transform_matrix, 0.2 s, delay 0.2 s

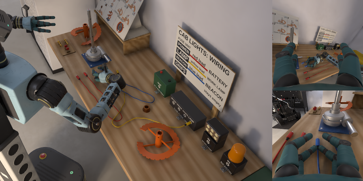R 544 -93 28, 32 89 -33, 94 -34 0, 23, tips 19 -20 131, 19 20 131, -19 9 128, -19 -9 128. L 436 89 361, 53 -84 -7, -79 -53 31, 112, tips 19 66 131, 19 -66 131, -19 -66 131, -19 66 131. Base. Camera -453 -914 1180, 61 34 -72, 50 -87 1
right matrix: 0.115 0.939 0.324 0.544 0.309 -0.344 0.887 -0.093 0.944 -0.002 -0.330 0.028; gripper: 0.023; thumb: 0.019 -0.020 0.131; index: 0.019 0.020 0.131; middle: -0.019 0.009 0.128; ring: -0.019 -0.009 0.128
left matrix: 0.301 -0.790 0.534 0.436 0.111 -0.527 -0.842 0.089 0.947 0.313 -0.071 0.361; gripper: 0.112; thumb: 0.019 0.066 0.131; index: 0.019 -0.066 0.131; middle: -0.019 -0.066 0.131; ring: -0.019 0.066 0.131
base: 0.000 0.000 0.000

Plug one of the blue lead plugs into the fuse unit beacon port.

right matrix: 0.141 0.918 0.371 0.543 0.348 -0.397 0.849 -0.104 0.927 0.009 -0.376 0.071; gripper: 0.024; thumb: 0.019 -0.020 0.132; middle: -0.019 -0.007 0.120; ring: -0.019 0.008 0.120
left matrix: 0.301 -0.790 0.534 0.436 0.111 -0.527 -0.842 0.089 0.947 0.313 -0.072 0.361
